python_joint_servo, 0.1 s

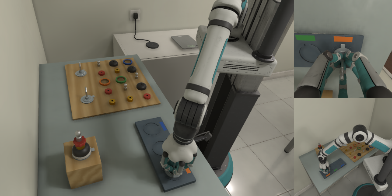R joints -69 54 81 0 44 8, 286 582 44, 0 0 -100, 48 87 0, 10, tips 0 -14 146, 12 -4 146, 7 9 147, -8 10 147, -14 -4 147. Torso joints 777. Base. Camera 410 991 668, -2 -77 -64, -100 -5 8
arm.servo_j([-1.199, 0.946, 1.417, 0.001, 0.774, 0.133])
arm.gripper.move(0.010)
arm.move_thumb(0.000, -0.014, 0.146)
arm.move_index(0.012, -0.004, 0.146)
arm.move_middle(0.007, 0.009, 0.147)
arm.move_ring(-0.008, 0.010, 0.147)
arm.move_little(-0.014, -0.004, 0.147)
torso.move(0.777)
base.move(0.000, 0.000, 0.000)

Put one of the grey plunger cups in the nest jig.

arm.servo_j([-1.198, 0.957, 1.412, 0.002, 0.767, 0.132])
arm.gripper.move(0.000)
arm.move_thumb(0.000, -0.002, 0.139)
arm.move_index(-0.005, 0.003, 0.135)
arm.move_middle(-0.005, -0.007, 0.134)
arm.move_ring(0.003, -0.007, 0.135)
arm.move_little(0.005, 0.005, 0.135)
